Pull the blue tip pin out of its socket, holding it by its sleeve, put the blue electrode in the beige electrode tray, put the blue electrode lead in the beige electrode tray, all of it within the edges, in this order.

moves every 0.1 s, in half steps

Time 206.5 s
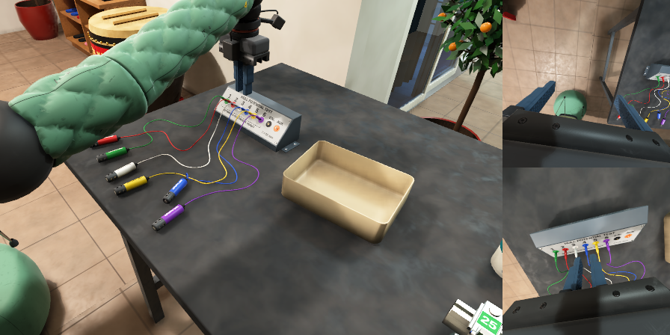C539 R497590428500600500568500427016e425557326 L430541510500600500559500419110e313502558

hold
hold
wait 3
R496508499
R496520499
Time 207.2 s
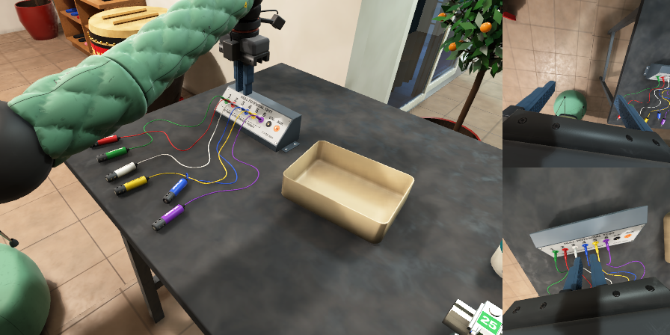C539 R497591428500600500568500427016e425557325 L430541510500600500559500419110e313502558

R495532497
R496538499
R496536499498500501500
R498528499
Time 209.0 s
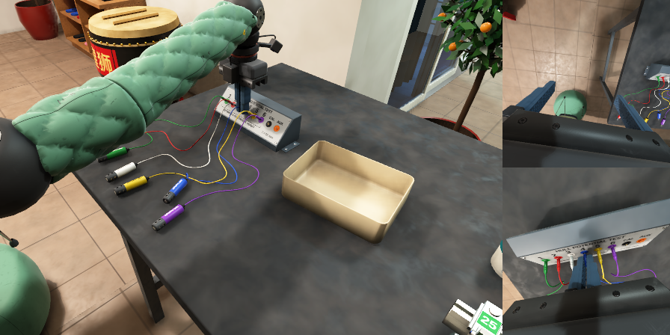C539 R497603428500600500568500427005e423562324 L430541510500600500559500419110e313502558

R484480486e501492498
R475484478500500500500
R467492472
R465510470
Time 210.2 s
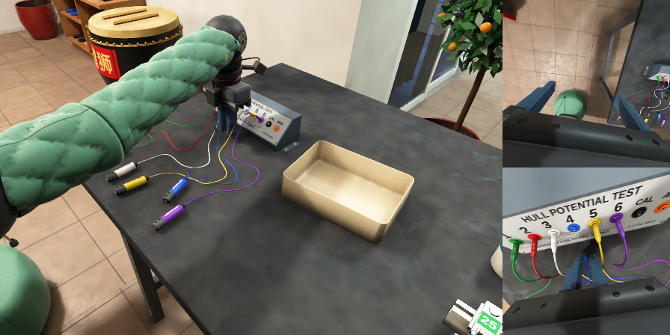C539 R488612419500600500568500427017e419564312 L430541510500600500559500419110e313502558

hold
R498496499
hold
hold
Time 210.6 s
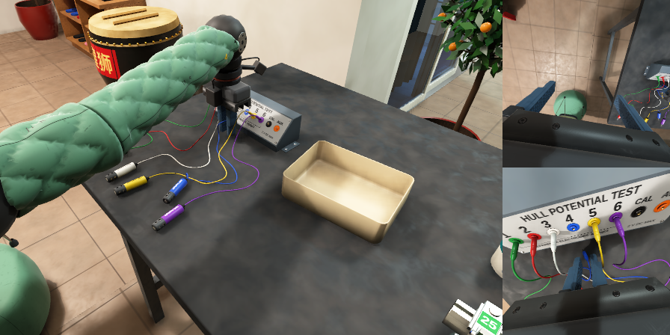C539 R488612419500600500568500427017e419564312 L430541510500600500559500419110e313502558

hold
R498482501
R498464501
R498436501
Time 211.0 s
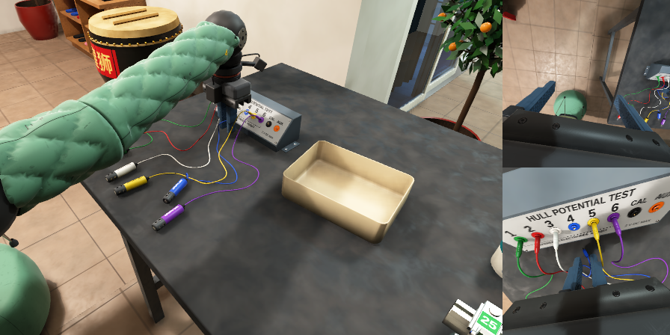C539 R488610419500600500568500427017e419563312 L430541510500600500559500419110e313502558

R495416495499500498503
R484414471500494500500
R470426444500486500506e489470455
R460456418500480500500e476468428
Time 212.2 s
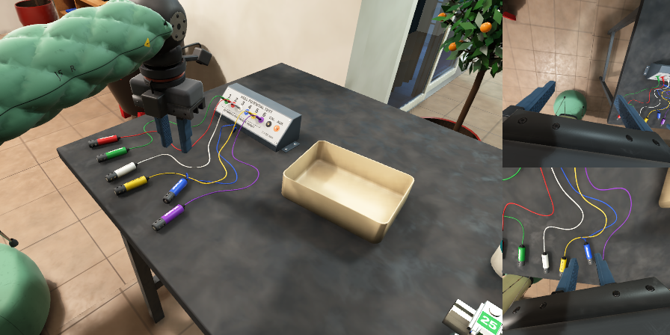C539 R467592373501600502591500459032e396538267 L429541510500600500559500420110e313502558

R489522484500496500503
R497516497
R498504501
hold
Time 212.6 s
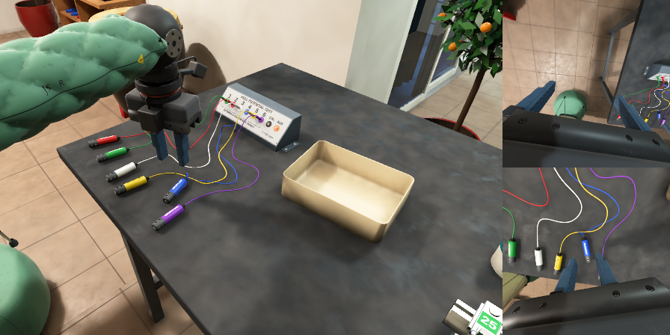C539 R466596371501600502592500460035e394537265 L430541510500600500559500419110e313502558

R496494501
hold
L496498501
R498496501
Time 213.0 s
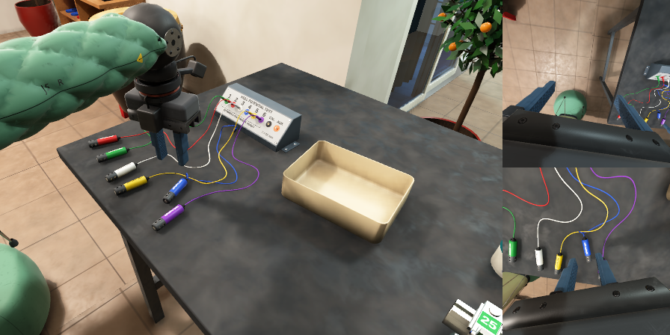C539 R466596371501600502592500460035e394537265 L429541510500600500559500419110e313502558

hold
R498496499
hold
hold
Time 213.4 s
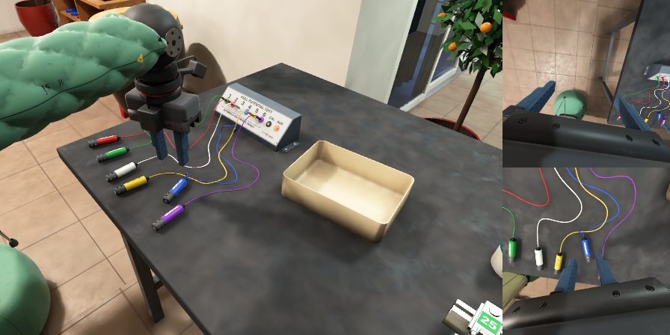C539 R466596371501600502592500460035e394537265 L430541510500600500559500419110e313502558

R498506501
R498518501500502500500
R498538501502504499500
R498554499504504499500
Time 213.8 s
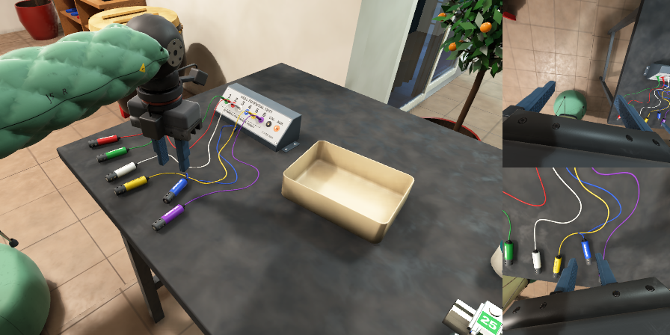C539 R466601371501600502591500459035e394538265 L430541510500600500559500419110e313502558

R498554499
R496544499
R496534501
R498524501
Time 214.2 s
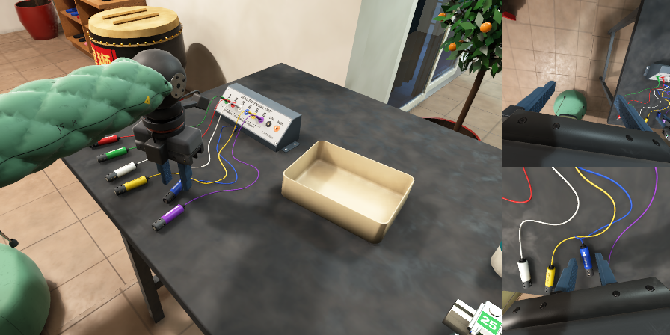C539 R466611371501600503591501458035e394540265 L430541510500600500559500419110e313502558

R498510501
R498500501499502498500
hold
R498496499500500500466
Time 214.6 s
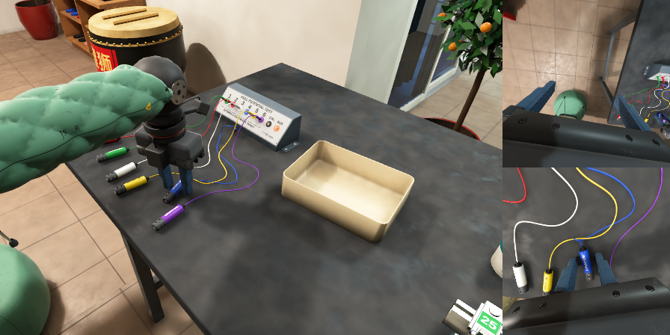C539 R466614371502600503591500458035e394540265 L430541510500600500559500419110e313502558

hold
hold
hold
hold
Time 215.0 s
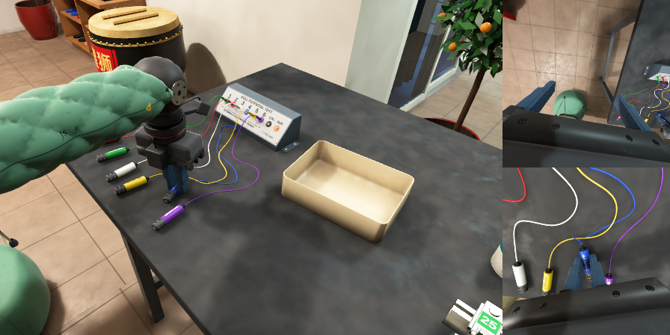C539 R466614371501600503591500458015e394540265 L430541510500600500559500419110e313502558

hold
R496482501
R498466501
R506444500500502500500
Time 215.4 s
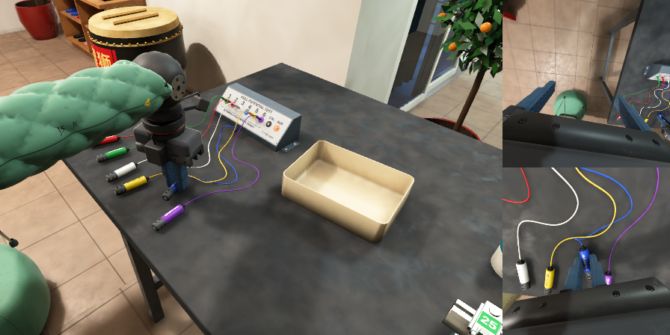C539 R466611371501600503591500458015e394540265 L430541510500600500559500419110e313502558

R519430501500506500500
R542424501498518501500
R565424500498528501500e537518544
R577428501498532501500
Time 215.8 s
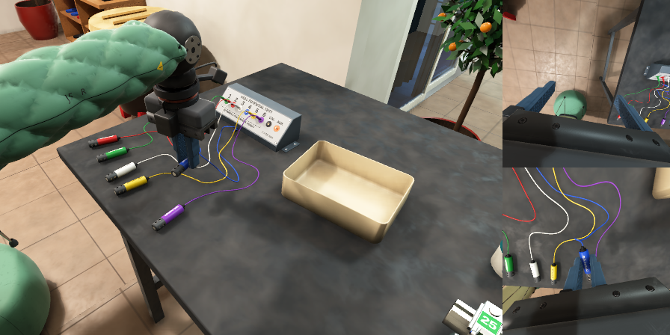C539 R475596371501600502585500447015e397540268 L430541510500600500559500419110e313502558

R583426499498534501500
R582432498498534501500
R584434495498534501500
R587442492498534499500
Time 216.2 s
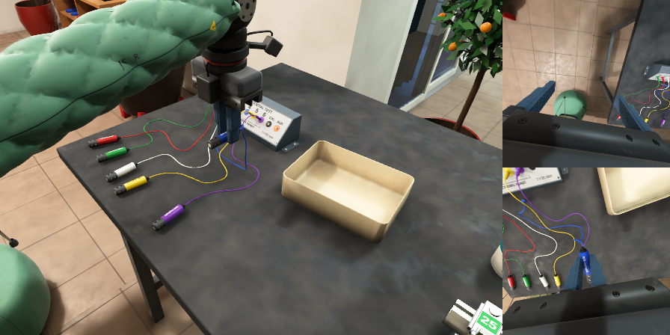C539 R493582370500600501569501427015e405543279 L430541510500600500559500419110e313502558

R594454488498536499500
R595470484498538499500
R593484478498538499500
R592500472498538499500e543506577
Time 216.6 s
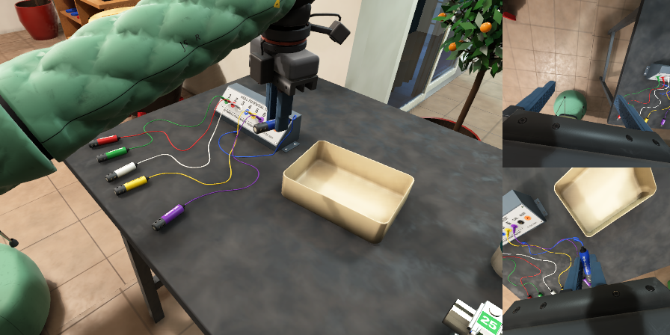C539 R514575367499600500547501411015e414545292 L430541510500600500559500419110e313502558

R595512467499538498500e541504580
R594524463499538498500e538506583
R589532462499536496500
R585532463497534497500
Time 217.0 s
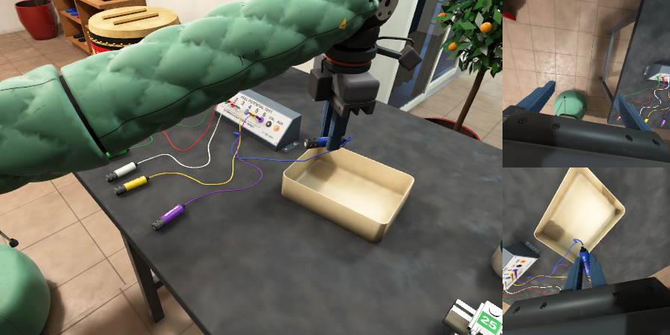C539 R532579360499600501523501403015e421545306 L430541510500600500559500419110e312502558

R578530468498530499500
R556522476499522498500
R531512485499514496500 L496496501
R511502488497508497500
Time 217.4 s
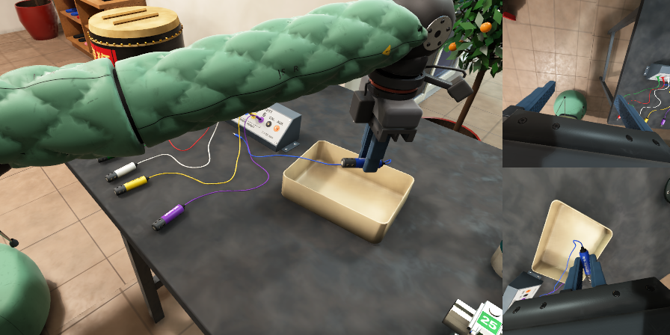C539 R548586354499600500503500400015e426544319 L430541510500600500559500419110e312502558

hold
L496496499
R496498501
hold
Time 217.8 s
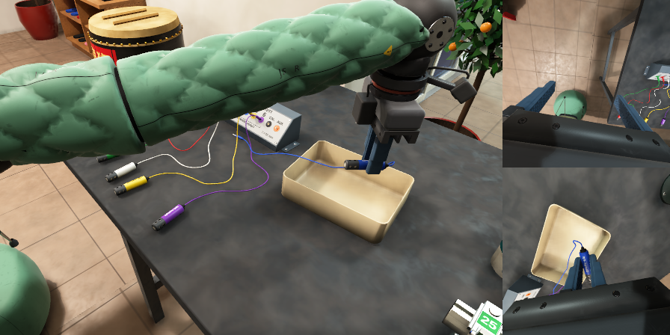C539 R549586354500600500502500400015e426544320 L429541510500600500559500419110e312502558

hold
R498506501501500498500
R499522498501500496500
R501544498500500492500
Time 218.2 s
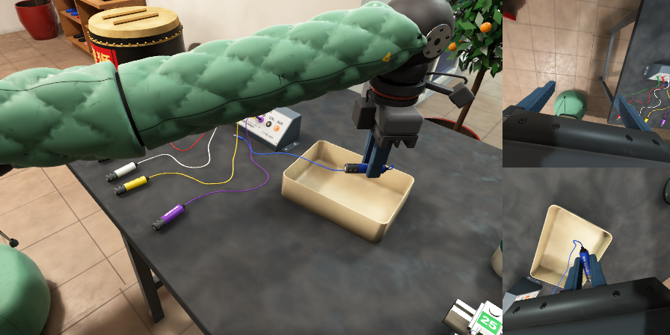C539 R549589354501600500502500400015e426545319 L430541510500600500559500419110e312502558

R503562497500500492500
R501572498500500494500
R498568501
R496556501
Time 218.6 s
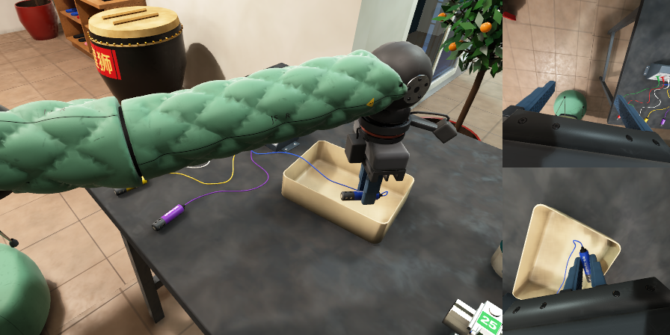C539 R550604353505600500502500400015e424552318 L430541510500600500559500419110e312502558

R496540499
R496528499e511506538
R496518499500500500514 L496496501
R496504499
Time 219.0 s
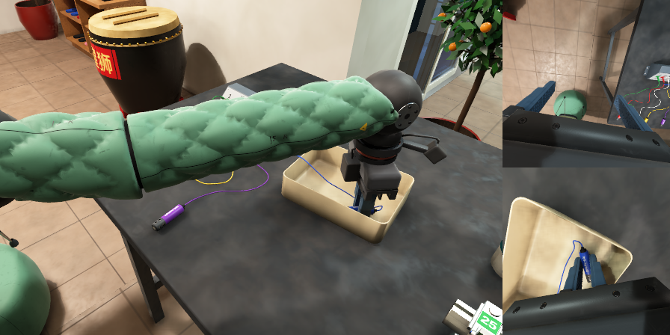C539 R550612353505600500502499400015e424554319 L430541510500600500559500419110e312502558

hold
hold
hold
hold
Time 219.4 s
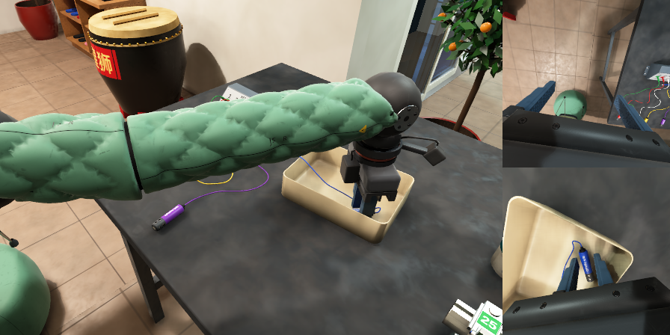C539 R550612353505600500502500400029e424554319 L430541510500600500559500419110e312502558

hold
hold
hold
R496484499
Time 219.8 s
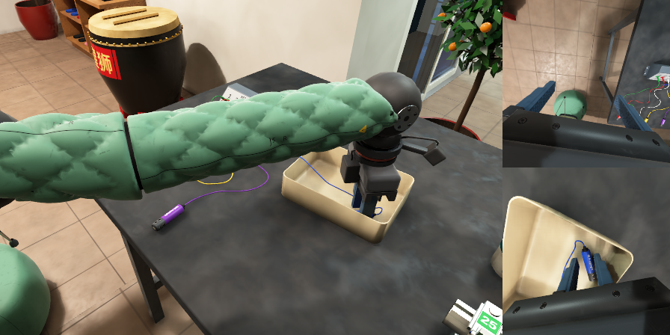C539 R550612353505600500502500400029e424554319 L430541510500600500559500419110e312502558

R496468499
R496442501501500502500
R495420504
R491406507501500504500
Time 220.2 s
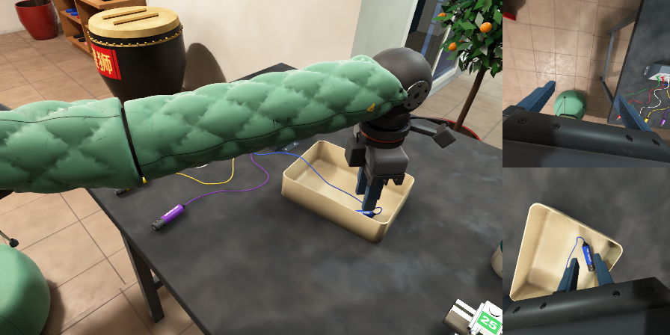C539 R550602353504600500502500400029e425550319 L430541510500600500559500419110e312502558

R484404511499502504500
R470422527499512504500
R458452543501524502503
R445478557501532502500e496512499
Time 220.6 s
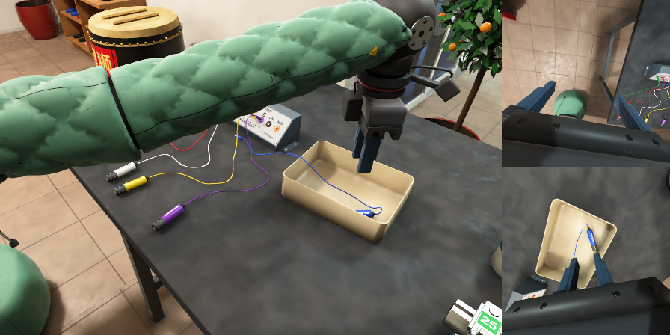C539 R545586359502600500493500400029e424547316 L430541510500600500559500419110e312502558

R437494564501536502504e495516495
R434502567501536502500
R430502570502536501500
R437502564502532501500 L496498501
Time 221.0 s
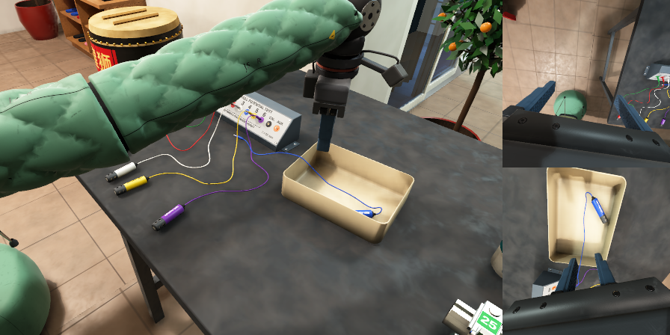C539 R532586373501600499467500406033e421550310 L430541510500600500559500419110e312502558

R443502558501530502500
R458502543501522502500
R472502527501512502500
R487498512502506501500
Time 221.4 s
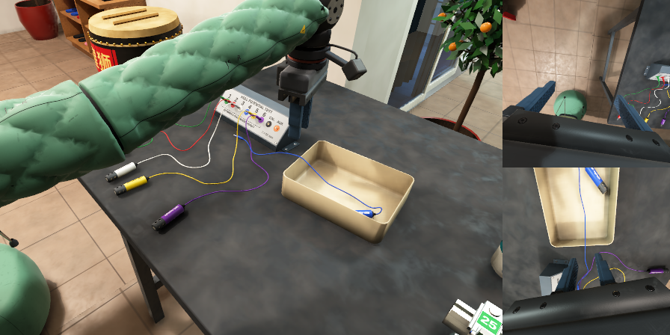C539 R523587382500600499452499412033e420553309 L430541510500600500559500419110e313502558

hold
R496496501500500500500
hold
hold
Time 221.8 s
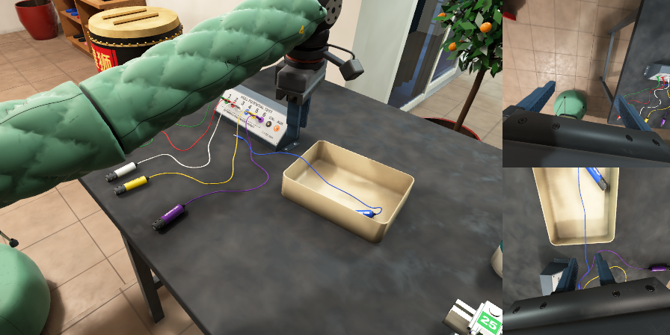C539 R522587383500600500451500413033e420554309 L430541510500600500559500419110e312502558

hold
R491504505
R483514513500500500497
R475532522
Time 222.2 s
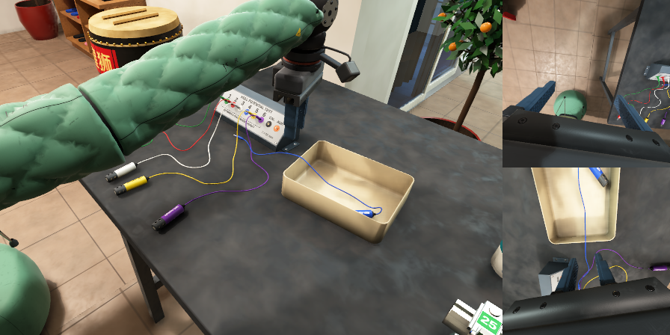C539 R521589384500600500451500413033e420555309 L430541510500600500559500419110e312502558

R472546525
R476556519e499524513
R488560508
R494558502
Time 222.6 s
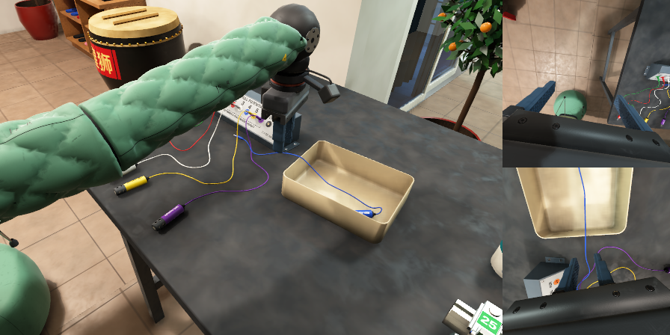C539 R517601388500600500451500413030e419559308 L430541510500600500559500419110e313503558

R496558501
R498544501
R496528501
R496510501
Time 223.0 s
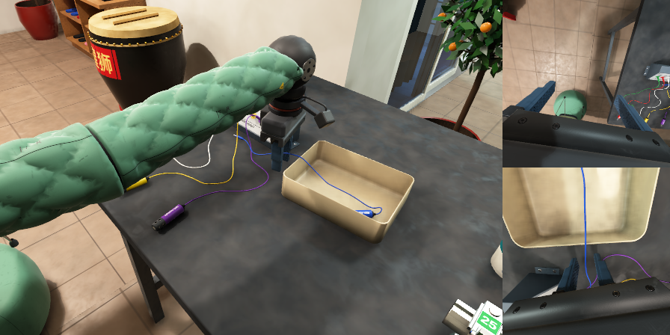C539 R517612388500600500451500413030e418563308 L430541510500600500559500419110e313503558

R498500499
R498496499
R498496499500500500471
hold
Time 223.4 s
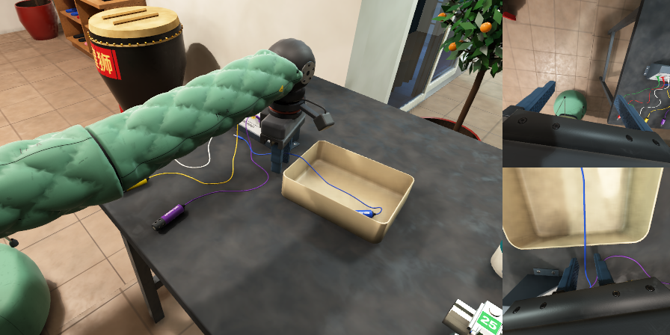C539 R517613388500600500451500413029e417563308 L430541510500600500559500419110e312503558

hold
R496494501
hold
hold
hold
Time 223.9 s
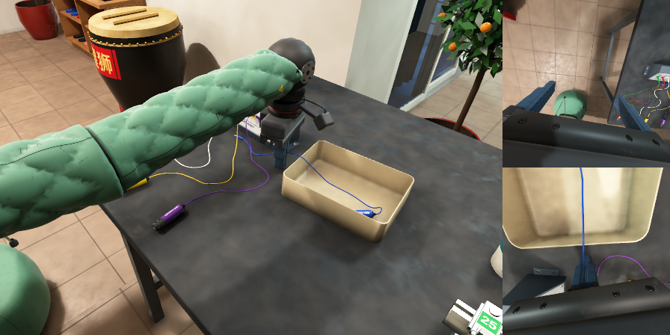C539 R517613388500600500451500413000e417563308 L430541510500600500559500419110e313503558

hold
R498484501
R498468501
R498444501
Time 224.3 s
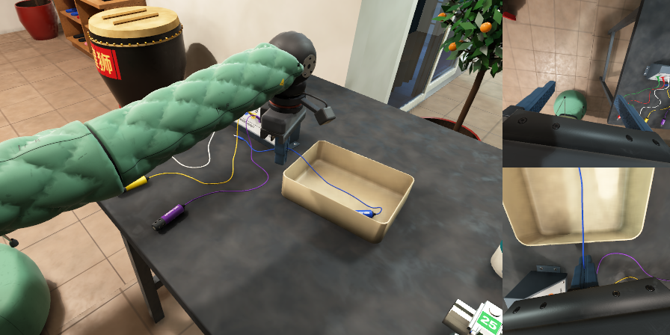C539 R517609388500600500451500413000e418562308 L430541510500600500559500419110e313503558

R499426498
R506418492
R516418483e517470524
R532422472501500498500
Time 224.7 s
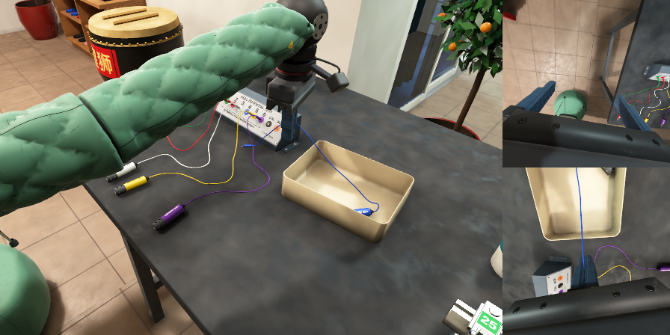C539 R520592385500600500451500413000e419556308 L430541510500600500559500419110e312502558

R543432461501500496500
R550442455499500496500
R555448451499500496500
R557450451499500496500
